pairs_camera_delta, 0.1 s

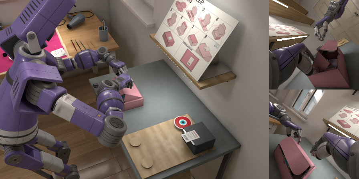R -45 -18 1438, 27 40 88, 49 -84 23, 0, tips 15 47 122, 22 52 125, 5 49 124, -12 51 122. L -62 -60 1585, 45 88 17, -56 13 82, 14, tips 14 -26 124, 15 -67 125, 7 -44 67, -10 -41 60. Base. Camera 1891, 0 -75 -66

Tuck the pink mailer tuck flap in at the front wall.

R: position x=-8 y=-5 z=-2 rotation rx=+1.0 ry=+1.8 rz=+0.2 thumb thumb_x=+1 thumb_y=+9 thumb_z=-5 index index_x=-1 index_y=-8 index_z=-3 middle middle_x=-1 middle_y=-3 middle_z=-1 ring ring_x=+0 ring_y=+0 ring_z=+0 | L: position x=+0 y=+5 z=+2 grip=-14 thumb thumb_x=+0 thumb_y=-3 thumb_z=-1 index index_x=+1 index_y=+7 index_z=-1 middle middle_x=+0 middle_y=+0 middle_z=-1 ring ring_x=+0 ring_y=-1 ring_z=-1 | base forward=+0 left=+0 turn_left=+0.0
